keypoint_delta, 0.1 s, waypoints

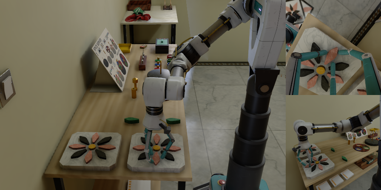R 28 743 883, 0 100 0, -100 0 -1, 39, tips 0 -28 199, 22 11 199, -22 11 199. Camera 784, -1 47 88, 100 2 0

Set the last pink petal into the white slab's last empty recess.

R502423517504500500495500500t500499500i503503501m498503501
